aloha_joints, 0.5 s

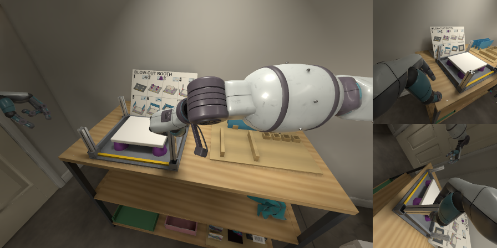R joints 123 47 -90 133 50 -62 14, 640 -21 200, 56 -18 -81, 32 95 1, 7, tips 21 38 153, 24 77 155, 9 56 79. L joints 93 48 -25 49 94 -96 -23, 824 522 188, -28 -49 -82, -87 49 0, 25, tips 22 -26 154, 22 -90 155, 9 -54 93. Torso joints 407. Base. Head -9 36. Camera 233 -13 534, 80 -12 -59, -15 -99 0
[1.622, 0.837, -0.441, 0.856, 1.649, -1.681, -0.400, 0.21, 0.022, -0.026, 0.154, 0.022, -0.090, 0.155, 0.009, -0.054, 0.093, 2.147, 0.814, -1.574, 2.322, 0.868, -1.087, 0.244, 0.06, 0.021, 0.038, 0.153, 0.024, 0.077, 0.155, 0.009, 0.056, 0.079, 0.407, 0.000, 0.000, 0.000, -0.150, 0.629]

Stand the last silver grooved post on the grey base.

[1.622, 0.837, -0.441, 0.855, 1.649, -1.681, -0.400, 0.21, 0.021, -0.026, 0.154, 0.022, -0.090, 0.155, 0.008, -0.054, 0.093, 2.138, 0.812, -1.577, 2.320, 0.861, -1.079, 0.238, 0.00, 0.023, 0.053, 0.149, 0.026, 0.063, 0.151, 0.009, 0.055, 0.079, 0.407, 0.000, 0.000, 0.000, -0.153, 0.629]
